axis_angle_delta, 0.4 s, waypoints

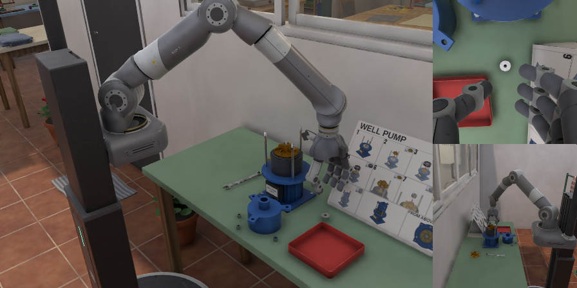R 525 -410 134, 0 0 -100, 100 2 0, 36, tips 0 -31 176, 30 28 178, 0 29 178, -30 28 178. Camera -330 -1245 891, 44 78 -45, 85 -53 -8

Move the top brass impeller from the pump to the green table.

position: 0.0 0.0 0.0; gripper: 9.4; thumb: 0.0 -3.9 0.5; index: 0.0 6.2 -0.2; middle: 0.0 3.7 0.4; ring: 0.0 6.3 -0.2
